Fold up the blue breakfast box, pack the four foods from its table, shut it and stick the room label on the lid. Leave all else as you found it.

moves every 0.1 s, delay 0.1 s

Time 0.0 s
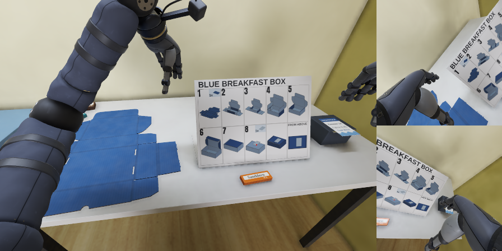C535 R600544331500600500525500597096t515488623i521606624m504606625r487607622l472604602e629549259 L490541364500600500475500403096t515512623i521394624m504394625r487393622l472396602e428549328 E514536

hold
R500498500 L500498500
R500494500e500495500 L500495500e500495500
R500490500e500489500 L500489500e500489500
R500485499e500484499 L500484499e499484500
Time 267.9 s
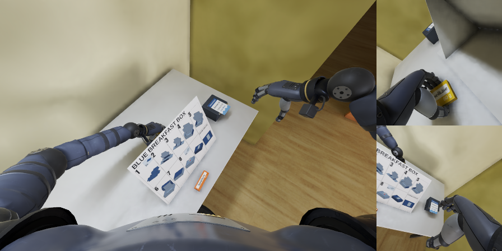C558 R570610335500600506437496577085t515497624i521597626m504597625r488598622l472598606e632581253 L460700355500600500431500428057t515488625i521415626m504417625r488416622l474417611e405605286 E500558

Li500499500m500501500l499499498
Lt500493499i500502499m500502499
Lt501486498i500506499m500504499
Lt501485498i500507499m500505499r500505500l499504499
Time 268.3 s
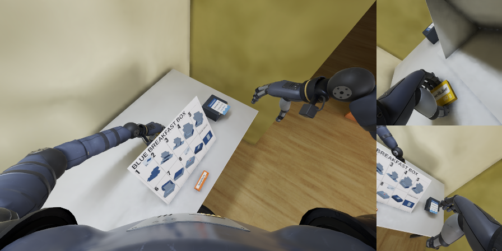C558 R570610335500600506437496577085t515497624i521597626m504597625r488598622l472598606e632581253 L460700355500600500431500428052t515485624i521418625m504418625r488418622l473417609e405605286 E500558

Lt501483497i500508499m500507499
Li500509499r500503500l500503500
Lt500480497i500511500m500509499l500503500
hold
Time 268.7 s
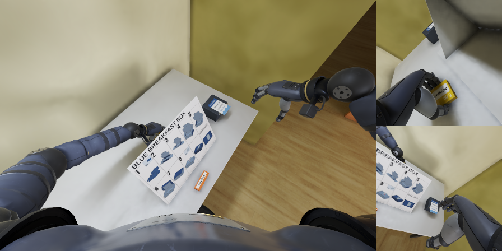C558 R570610335500600506437496577085t515497624i521597626m504597625r488598622l472598606e632581253 L460700355500600500431500428050t516484624i521419625m504419625r488420622l472421609e405605286 E500558

L499497500
L498492501i500510499
L495484505
L491476508
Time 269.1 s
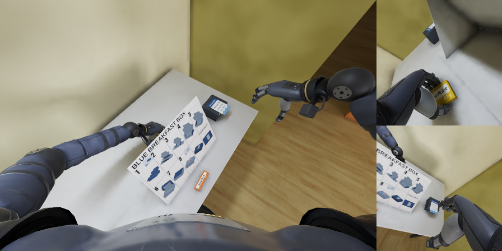C558 R570610335500600506437496577085t515497624i521597626m504597625r488598622l472598606e632581253 L460697355500600500431500428050t516484624i521419626m504420625r488420622l472423609e403604286 E500558

L488470511
L487468513
L487472512
L490478510
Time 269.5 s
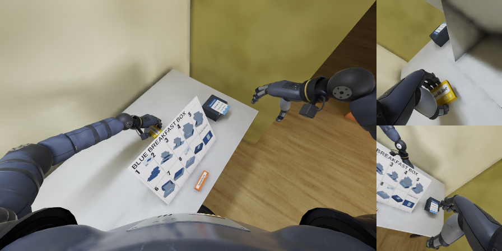C558 R570610335500600506437496577085t515497624i521597626m504597625r488598622l472598606e632581253 L454683361500600500431500428050t516484624i521419626m504420625r488420622l472423609e397597287 E500558

L494486506t499480496r500503499
L498494502
hold
hold
